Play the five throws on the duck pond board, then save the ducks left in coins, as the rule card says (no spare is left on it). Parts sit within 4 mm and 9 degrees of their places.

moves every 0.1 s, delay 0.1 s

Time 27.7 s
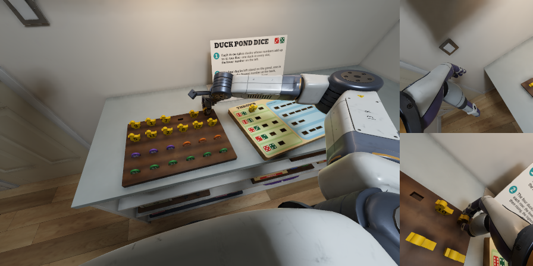C551 R511610371500600500474500596008t515535624i524558626m506557626r490540563l479539557e597551322 L375516337500600500526500403096t515512623i521394624m504394625r487393622l472396602e375521251 E485551

Rr500500497l500500498
R500499500r500500497l500500498
R500496500
R500490500r500501498l500501498
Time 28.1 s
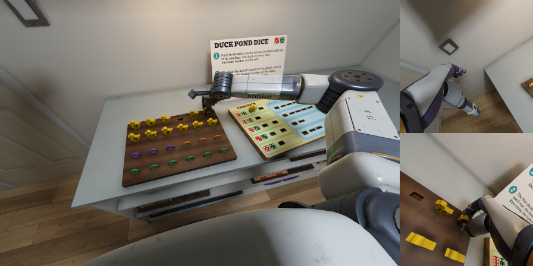C551 R511610371500600500474500596008t515534624i524557626m507557626r490540560l479539554e597551322 L375516337500600500526500403096t515512623i521394624m504394625r487393622l472396602e375521251 E485551

R500481500
R502472500
R512466502500499500500r499501499l500501499
R525465503500498500500
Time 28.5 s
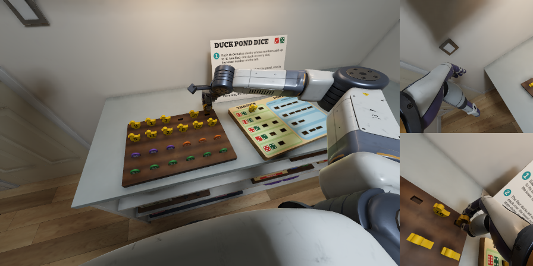C551 R511603371500600500474500596008t515534624i524557626m507557626r490540558l479540553e597548321 L375516337500600500526500403096t515512623i521394624m504394625r487393622l472396602e375521251 E485551

R540474505500498500500e530488479
R549485506500498500500r500501499l500501499
R554495507500498500500
R554498508500498500500
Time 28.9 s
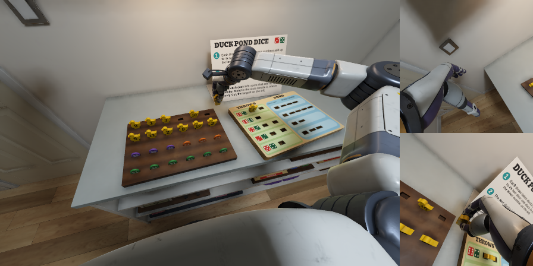C551 R525592373500600500471500596008t515534624i524557626m507557626r490541557l478541552e608544314 L375516337500600500526500403096t515512623i521394624m504394625r487393622l472396602e375521252 E485551

R553500508499498500500r500502499
R554500508499498500500
R554501507500498500500
R555500507500498500500e522502471
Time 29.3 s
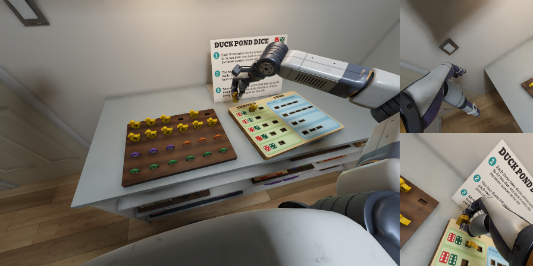C551 R547592376500600499468501595008t515534624i524557626m507557626r490543556l478542551e621546302 L375516337500600500526500403096t515512623i521394624m504394625r487393622l472396602e375521252 E485551

R554501507500498500500e518500474
R552503507500497500500
R549511507
R541517506500498500500
